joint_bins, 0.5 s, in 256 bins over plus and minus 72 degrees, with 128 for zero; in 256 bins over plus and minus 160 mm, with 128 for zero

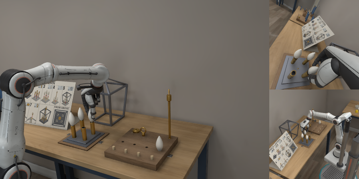R joints -2 9 94 14 83 -108, 574 148 111, 0 -1 -100, 26 97 -1, 20, tips 21 36 177, 22 94 178, 10 63 99, -14 59 88, -30 57 79. Torso joints 377. Base. Camera -231 -965 680, 69 65 -31, 67 -74 -6

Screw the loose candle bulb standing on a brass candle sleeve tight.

128 128 128 128 128 128 1 117 141 127 140 116 127 128 128 128 128 128 128 128 128 128 128 128 128 128
